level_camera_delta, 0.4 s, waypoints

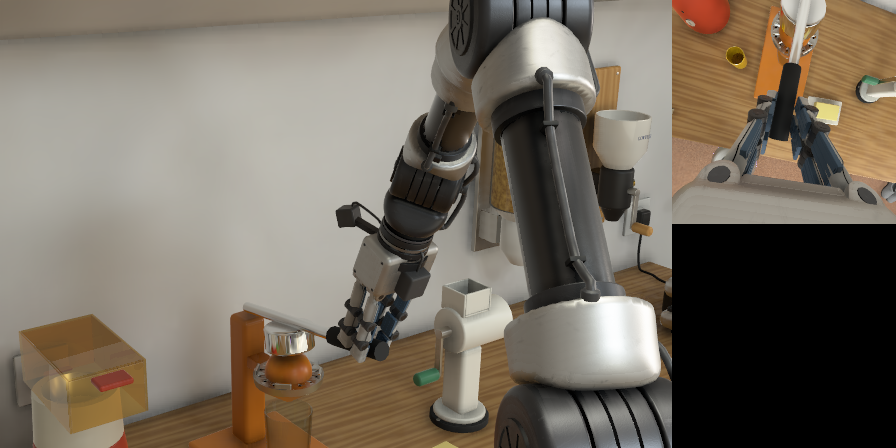R 47 521 1124, -24 92 31, 78 0 62, 26. Camera 1726, 0 31 95, 100 -2 0

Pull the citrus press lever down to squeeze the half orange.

R501527496495500497474
